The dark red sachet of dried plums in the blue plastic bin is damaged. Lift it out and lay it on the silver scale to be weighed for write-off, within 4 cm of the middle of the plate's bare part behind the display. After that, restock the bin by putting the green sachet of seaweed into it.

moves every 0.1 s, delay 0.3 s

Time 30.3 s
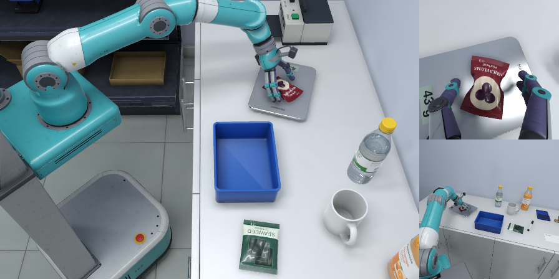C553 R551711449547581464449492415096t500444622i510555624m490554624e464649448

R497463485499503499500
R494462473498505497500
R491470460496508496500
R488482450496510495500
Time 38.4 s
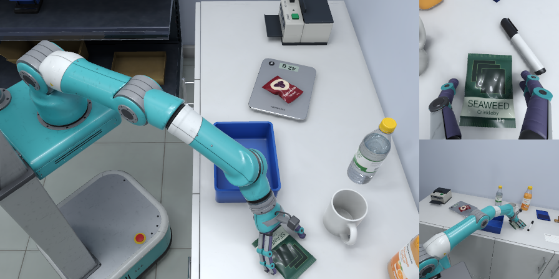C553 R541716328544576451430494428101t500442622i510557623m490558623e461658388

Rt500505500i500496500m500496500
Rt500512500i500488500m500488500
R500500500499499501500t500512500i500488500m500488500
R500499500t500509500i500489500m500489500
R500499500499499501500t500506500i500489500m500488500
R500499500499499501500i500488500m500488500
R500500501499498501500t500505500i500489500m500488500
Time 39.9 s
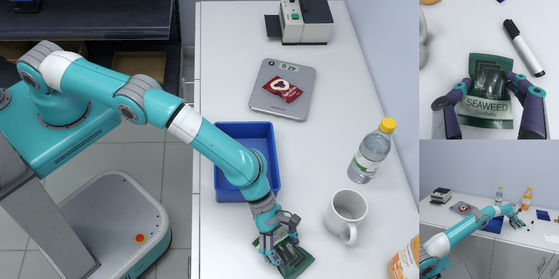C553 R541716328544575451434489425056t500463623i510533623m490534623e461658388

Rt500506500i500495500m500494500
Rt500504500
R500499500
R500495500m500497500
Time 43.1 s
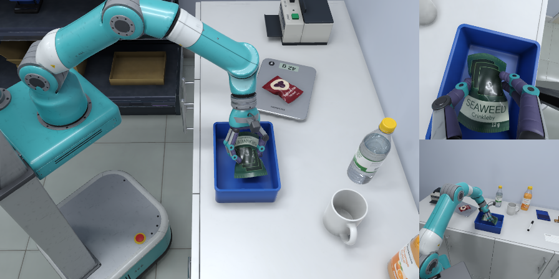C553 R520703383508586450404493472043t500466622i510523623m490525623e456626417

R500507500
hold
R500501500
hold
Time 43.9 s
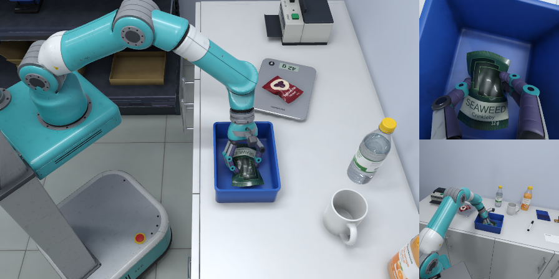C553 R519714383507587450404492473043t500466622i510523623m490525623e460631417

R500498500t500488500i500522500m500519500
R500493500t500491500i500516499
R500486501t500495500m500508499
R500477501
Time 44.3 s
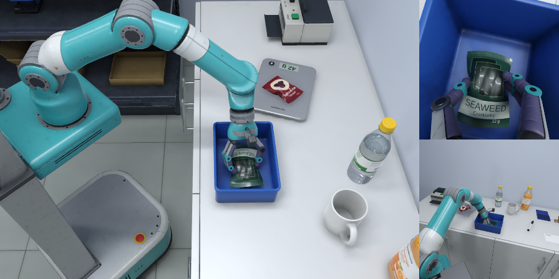C553 R519714383507587450404493474051t500463622i510528624m490529624e460631417

R500469502
R498461503500499500500
R494455504499498501500
R486453505497495500500
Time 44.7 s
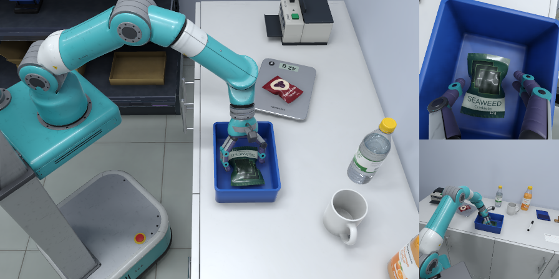C553 R520709383508586450404493474079t500453623i510546623m490546623e458628417

R478456507495493500500
R469461510494490499500
R465466511493488499500
R467474510493489499500
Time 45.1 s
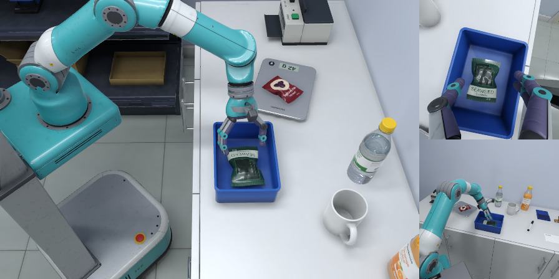C553 R517691385509586449405493470080t500452623i510547623m490547623e450619419

R474481507495492499500
R486490504497496500500
R496497501499499500500
hold
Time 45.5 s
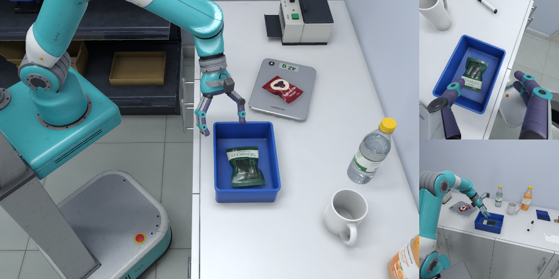C553 R505678388519581444410492458080t500452622i510547623m490547623e433605423

hold
hold
hold
R500500500
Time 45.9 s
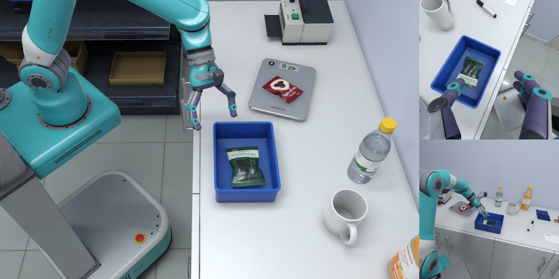C553 R501675390522579443412491453080t500452622i510547623m490547623e428602423

hold
hold
hold
hold
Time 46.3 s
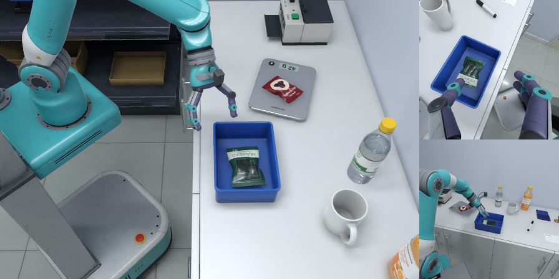C553 R501675389522579443412491454080t500452622i510547623m490547623e428602423

hold
hold
hold
hold
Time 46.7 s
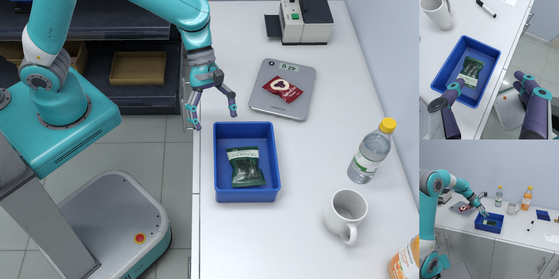C553 R500675389522579443412491454080t500452622i510547623m490547623e428602423

done
